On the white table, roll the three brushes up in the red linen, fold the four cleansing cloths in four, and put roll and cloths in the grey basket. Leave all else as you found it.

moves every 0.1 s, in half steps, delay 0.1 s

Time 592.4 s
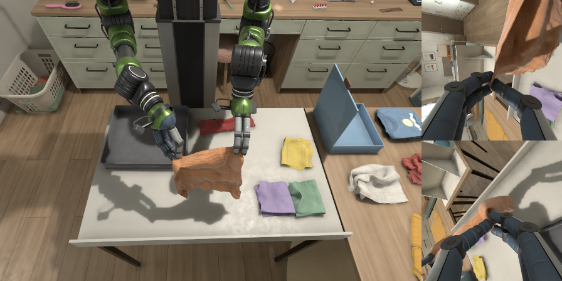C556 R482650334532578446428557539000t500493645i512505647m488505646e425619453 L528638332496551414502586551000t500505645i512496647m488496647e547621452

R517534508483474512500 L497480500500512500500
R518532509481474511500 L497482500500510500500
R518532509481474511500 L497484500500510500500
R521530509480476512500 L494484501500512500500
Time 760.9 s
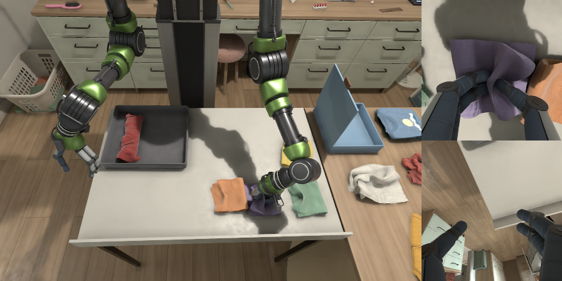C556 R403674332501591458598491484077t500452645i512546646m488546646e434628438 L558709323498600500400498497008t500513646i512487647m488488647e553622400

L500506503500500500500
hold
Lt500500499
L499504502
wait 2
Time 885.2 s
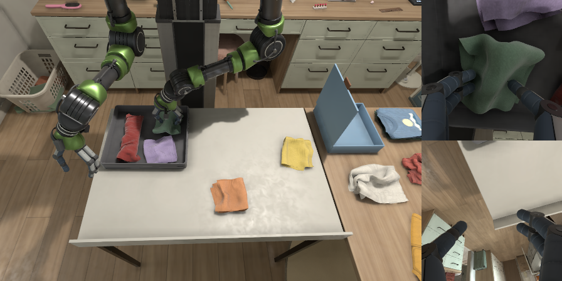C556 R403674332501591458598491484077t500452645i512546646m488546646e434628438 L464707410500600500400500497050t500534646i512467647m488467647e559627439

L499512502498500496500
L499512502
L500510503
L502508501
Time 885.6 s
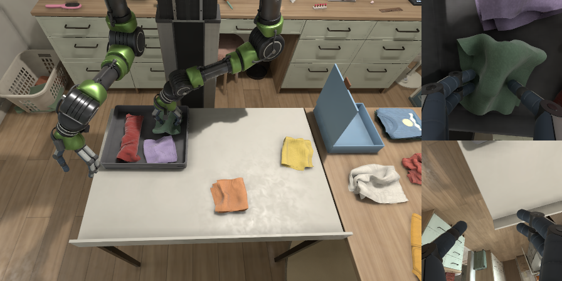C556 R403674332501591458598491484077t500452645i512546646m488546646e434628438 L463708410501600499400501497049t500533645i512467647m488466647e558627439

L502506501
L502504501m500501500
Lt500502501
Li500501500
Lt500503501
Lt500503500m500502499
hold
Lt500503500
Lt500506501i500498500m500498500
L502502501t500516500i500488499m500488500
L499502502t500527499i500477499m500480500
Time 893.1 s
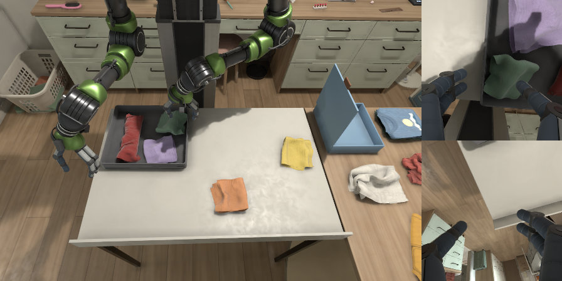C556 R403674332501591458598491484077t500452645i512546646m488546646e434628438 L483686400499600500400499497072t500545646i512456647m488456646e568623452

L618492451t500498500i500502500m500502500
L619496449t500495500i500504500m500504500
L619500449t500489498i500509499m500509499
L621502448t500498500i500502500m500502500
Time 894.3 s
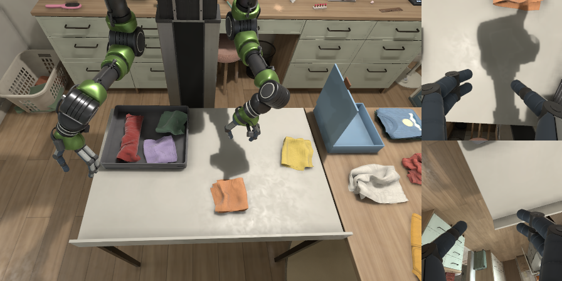C556 R403674332501591458598491484077t500452645i512546646m488546646e434628438 L541686375499600500400499498059t500539645i512462647m488462646e536624460

L624510453
L626512454
L626512457
L624516460
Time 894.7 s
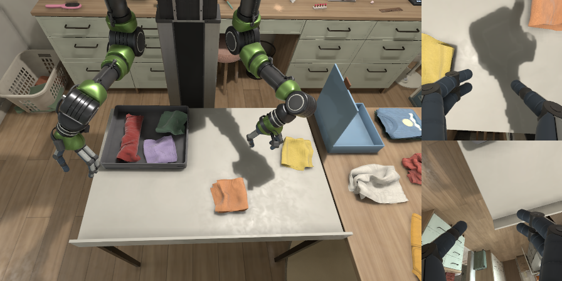C556 R403674332501591458598491484077t500452645i512546646m488546646e434628438 L564689366500600500400500498059t500539645i512462647m488462646e538628441

L624522463
L621528466
L620534468
L613536470
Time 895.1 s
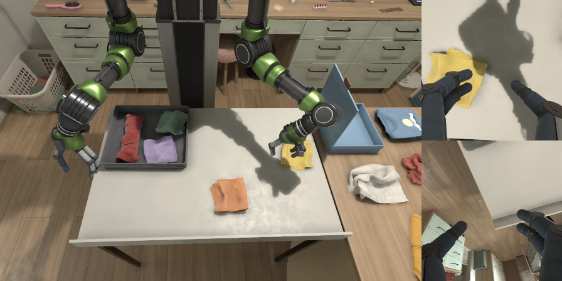C556 R403674332501591458598491484077t500452645i512546646m488546646e434628438 L584693360500600500400500498059t500539645i512462647m488462646e548628427

L601534473
L580526479
L560520486
L535510495
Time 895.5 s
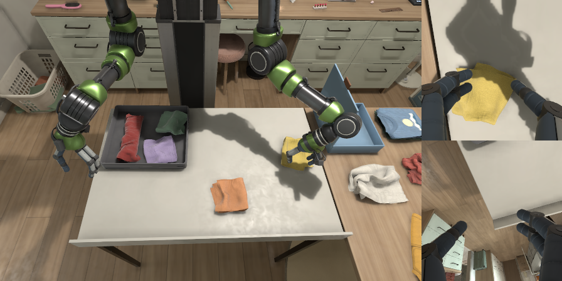C556 R403674332501591458598491484077t500452645i512546646m488546646e434628438 L597698356500600500400500498059t500539645i512462647m488462646e556626419

hold
hold
hold
hold
L503502500t500492500i500508500m500508500
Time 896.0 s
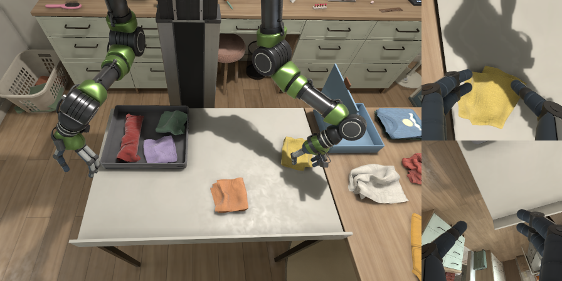C556 R403674332501591458598491484077t500452645i512546646m488546646e434628438 L601699356500600500400500498059t500539645i512462647m488462646e559626417

L508506499t500488500i500512500m500512500
L514510498500498497500t500488500i500512500m500512500
L517514498t500499500i500501500m500501500
L518518499501498496500t500493499i500506499m500506499
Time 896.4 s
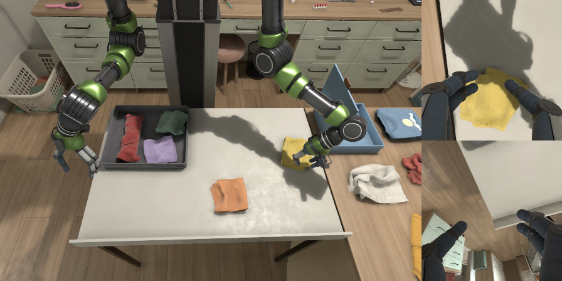C556 R403674332501591458598491484077t500452645i512546646m488546646e434628438 L602700355501600500400501497038t500528645i512473647m488473647e560625416

L518520497t500499500i500501500m500501500
L517522498501500496500t500492498i500507499m500507499
L514522498t500499500i500502500m500502500
L511524499500500497500t500496499i500503499m500503499
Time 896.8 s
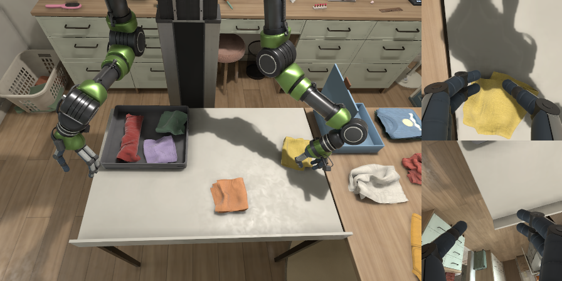C556 R403674332501591458598491484077t500452645i512546646m488546646e434628438 L605704355503600501400503497031t500524644i512476646m488476646e562624414

L506522499t500491498i500507498m500507498
L504518498t500499500i500501500m500501500
L502512501498500499500t500496500i500504500m500504500
Lt500506502i500497502m500497502
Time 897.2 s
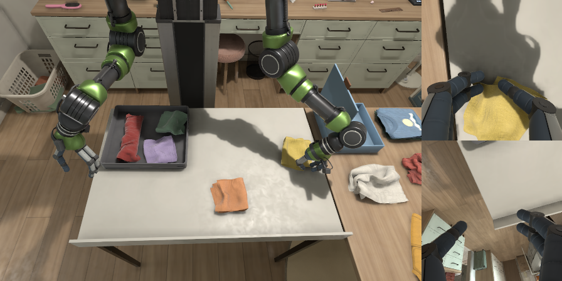C556 R403674332501591458598491484077t500452645i512546646m488546646e434628438 L607708354504600501400504497023t500519644i512480645m488480645e564624412

L499502502i500497501
L499500502m500497501
hold
hold
hold
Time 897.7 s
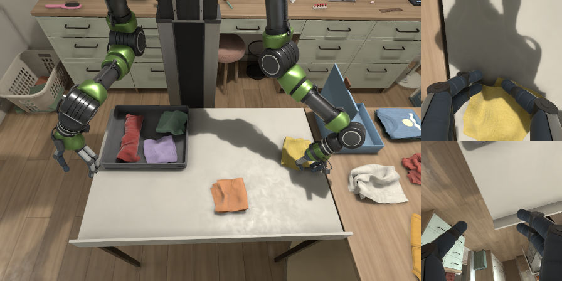C556 R403674332501591458598491484077t500452645i512546646m488546646e434628438 L607708354504600500400504497030t500524645i512477647m488477647e564624412

L499502502
L499506502
L499512502501500498500
L499514502
L500514500
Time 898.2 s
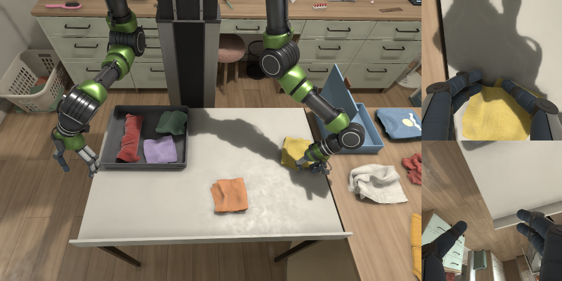C556 R403674332501591458598491484077t500452645i512546646m488546646e434628438 L607709354504600501400504497029t500524645i512477647m488477647e564623412

L499512502
L500508500
L502506501
L502504501t500502502
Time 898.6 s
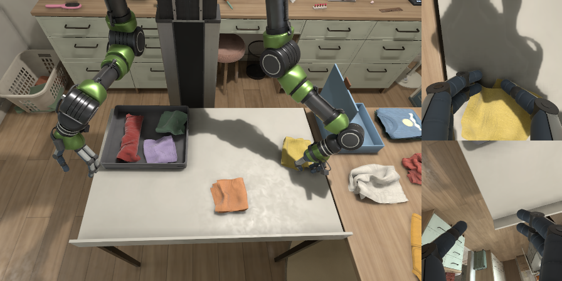C556 R403674333502591458598491484077t500452645i512546646m488546646e434628438 L606710354504600501400504497028t500523644i512477647m488477647e565623411

hold
Lt500502502
Lt500503502
Lt500503501
hold
Lt500491500
Lt500490499
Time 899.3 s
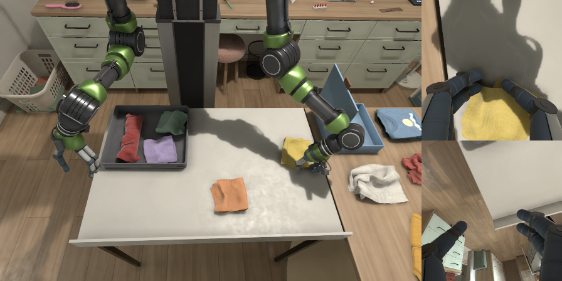C556 R403674332501591458598491484077t500452645i512546646m488546646e434628438 L607709354504600501400504497029t500523645i512477647m488477647e565623411

Lt500490499
Lt500489498
Lt500490498
Lt500490498
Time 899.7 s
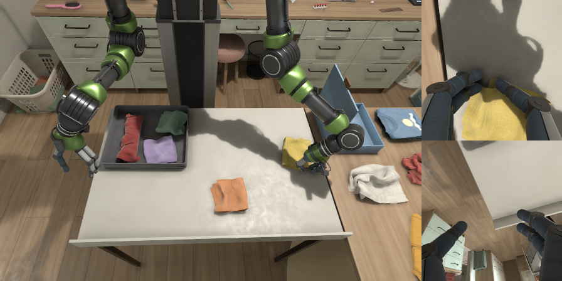C556 R403674332501591458598491484077t500452645i512546646m488546646e434628438 L606710354504600501400504497018t500512644i512477647m488477647e565623411

hold
hold
hold
hold
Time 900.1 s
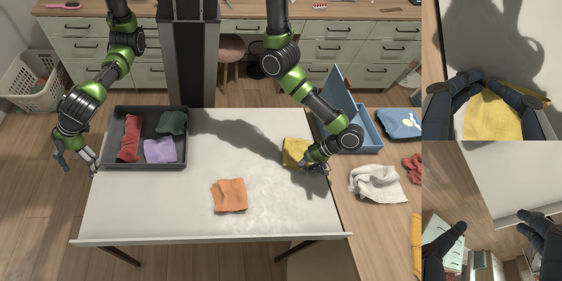C556 R403674332501591458598491484077t500452645i512546646m488546646e434628438 L607710354505600501400505497008t500502642i512477647m488478646e565623412

L499494502
L500488503499500502500
L499478504
L499470504498500503500
L494468508498500503500
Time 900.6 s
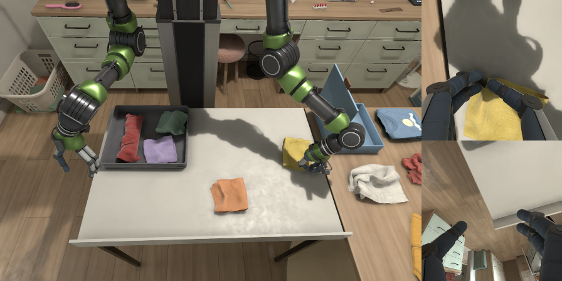C556 R403674332501591458598491484077t500452645i512546646m488546646e434628438 L607708354504600500400504497008t500502642i512477647m488477647e564624413

L491468508498500506500
L488472511
L491480508
hold
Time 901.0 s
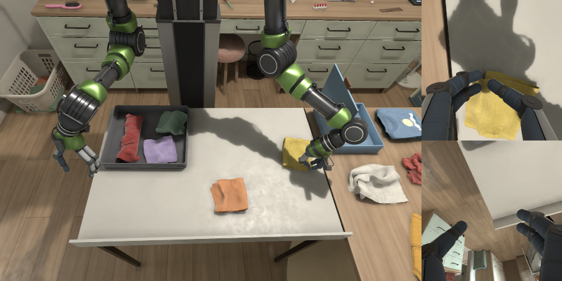C556 R403674332501591458598491484077t500452645i512546646m488546646e434628438 L606703355502600499400502497008t500502642i512477647m488477647e563624414

hold
hold
L486496504500496500500t500506502i500506500m500506500
L474492507500490500500t500522503i500501500m500499500
L454486512500482503500t500521503i500499500m500499500
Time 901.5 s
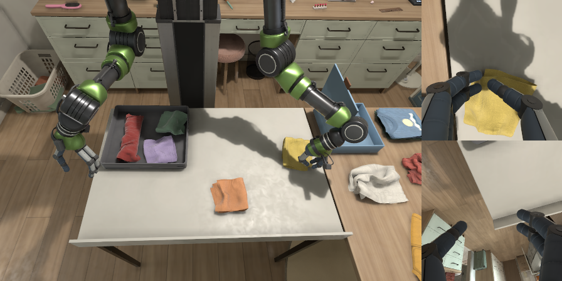C556 R403674332501591458598491484077t500452645i512546646m488546646e434628438 L604702356501600499400501496009t500505643i512479647m488479647e561625416

L445482515500476503500
L446480523500468503500
L455482528500462500500
L469486532500456500500
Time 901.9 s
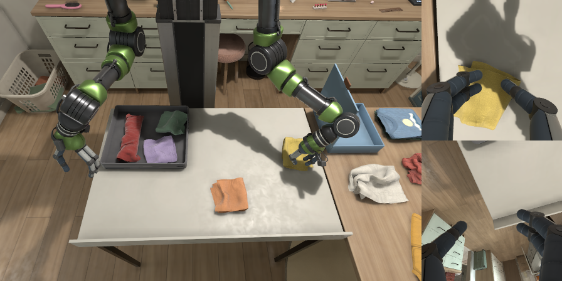C556 R403674332501591458598491484077t500452645i512546646m488546646e434628438 L596700358500600500402500482029t500524645i512477647m488477647e553627423

L481488533500454500500
L487490536499452502500
L490490535499452502500
L491492537500452500500
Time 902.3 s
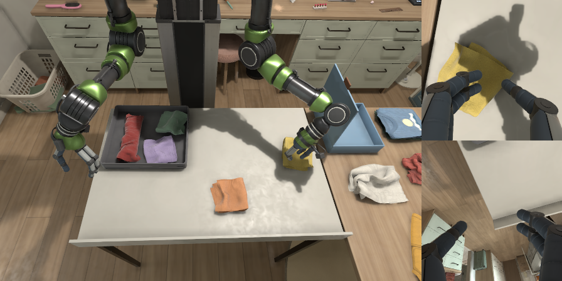C556 R403674332501591458598491484077t500452645i512546646m488546646e434628438 L593698363500600500408500461030t500524645i512477647m488477647e548628429

L493494535500452500500
L494496536500452500500
L497498536500452500500
L501498534500452500500
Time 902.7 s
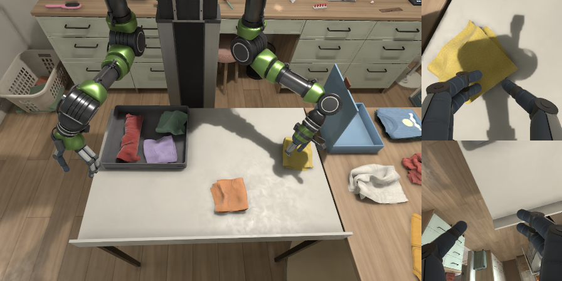C556 R403674332501591458598491484077t500452645i512546646m488546646e434628438 L592697368500600500422500437030t500524645i512477647m488477647e541628435

L507500533498452499500
L512502533498454499500
L517504534498454499500
L521504532500454500500
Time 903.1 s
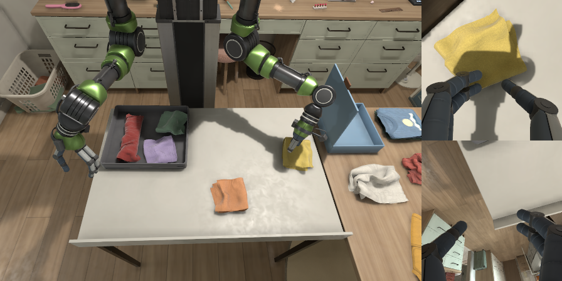C556 R403674332501591458598491484077t500452645i512546646m488546646e434628438 L593697374500600500444500417030t500524645i512477647m488477647e534628440

L525506533500452500500
L528508532500452500500
L528510532500452500500
L526516531501456498500
